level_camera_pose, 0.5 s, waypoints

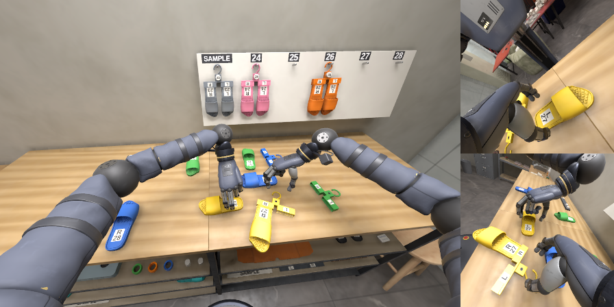R 183 464 362, -6 96 -27, -97 0 23, 60, tips 15 9 124, 24 85 125, 7 85 125, -10 40 66, -22 39 59. L -8 477 330, 11 99 1, -13 0 99, 68, tips 15 -5 124, 24 -88 125, 6 -89 125, -10 -40 66, -22 -39 60. Base. Head -1 40. Camera 541, 0 64 77, 100 0 0
R546616341494596473403500523060t500500500i500500500m500500500r500500500l500500500 L498619332511599501487500599068t500500500i500500500m500500500r500500500l500500500 B500500500 E500500

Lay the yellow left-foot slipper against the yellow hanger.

R546616341494596473403500523061 L499632333511599501487500599069t500501500
